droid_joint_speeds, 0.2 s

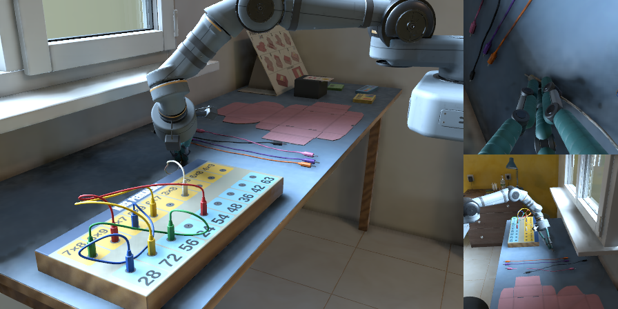R joints -19 -12 77 61 -68 66 -40, 700 132 18, 31 -56 -77, -94 -7 -33, 7. Torso joints 726. Camera 57 1030 430, 45 -82 -35, -88 -48 0

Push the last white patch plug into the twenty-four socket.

[0.00, -0.03, -0.16, 0.13, 0.01, 0.03, -0.02, 1.00, 0.001]
